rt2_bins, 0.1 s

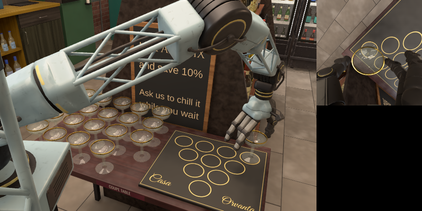R 551 -692 107, 1 -1 -100, -41 91 -2, 98, tips 0 -66 177, 30 104 172, 0 55 179, -30 104 172. Base. Camera -348 -346 721, 88 3 -48, 4 -100 2

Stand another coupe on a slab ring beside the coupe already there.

0 128 128 128 128 128 128 64 128 128 128 128 132 125 128 129 129 128 132 125 128 128 128
